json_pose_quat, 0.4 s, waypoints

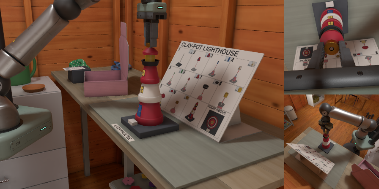R 577 132 298, 0 0 -100, -71 71 0, 27. Base. Camera 838 -707 392, -31 91 -29, 95 33 1
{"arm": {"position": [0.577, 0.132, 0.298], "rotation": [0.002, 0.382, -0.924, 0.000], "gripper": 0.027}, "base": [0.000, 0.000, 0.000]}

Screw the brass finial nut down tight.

{"arm": {"position": [0.577, 0.132, 0.299], "rotation": [0.001, -0.011, -1.000, 0.003], "gripper": 0.037}}
